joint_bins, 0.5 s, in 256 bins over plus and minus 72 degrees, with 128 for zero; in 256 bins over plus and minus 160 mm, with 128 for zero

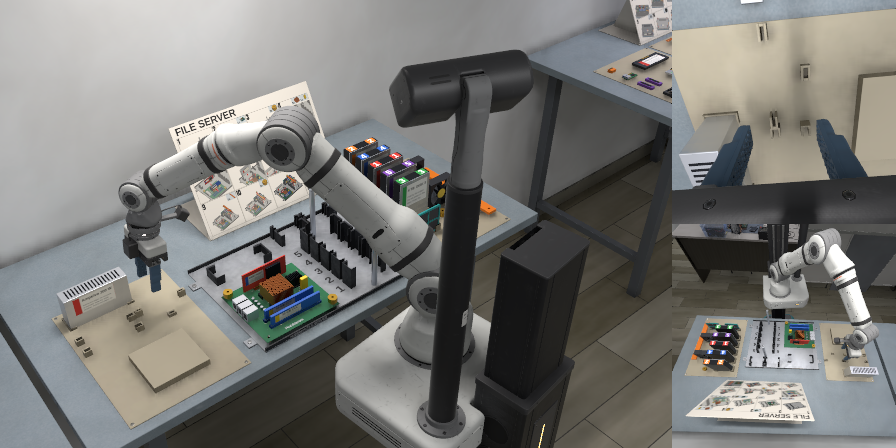R joints -28 42 82 6 54 122, 611 318 103, 1 9 -100, -99 12 0, 56. Torso joints 508. Base. Camera -610 945 1208, 57 -57 -59, -71 -70 -1

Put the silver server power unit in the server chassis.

126 159 66 129 157 133 129 128 128 128 128
